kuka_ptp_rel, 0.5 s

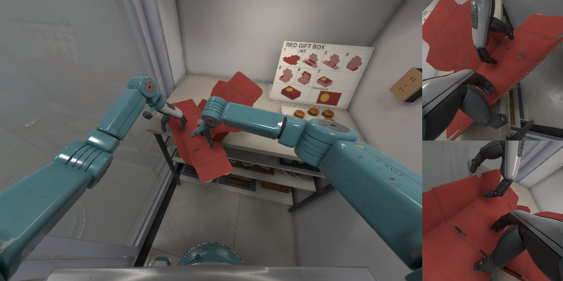R joints 80 8 -84 75 47 -70 45, 570 17 825, -10 -14 -99, 90 40 -15, 82, tips 15 -2 124, 21 94 126, 4 96 125. L joints 65 15 -33 61 52 -87 -46, 617 172 841, -5 23 -97, -39 89 23, 60, tips 15 -9 124, 22 -84 126, 4 -84 125. Torso joints 254. Base. Head 0 50. Camera 164 0 1304, 64 0 -77, 0 -100 0

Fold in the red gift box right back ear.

R: PTP_REL {A1 0.00, A2 -0.16, A3 0.01, A4 -0.37, A5 0.08, A6 0.11, A7 -0.19}
R: GRIP(87.0)
R: SET_index({index_x 0.9, index_y 1.7, index_z -0.4})
L: PTP_REL {A1 4.04, A2 -7.88, A3 -1.97, A4 -14.22, A5 -2.23, A6 6.84, A7 -2.77}
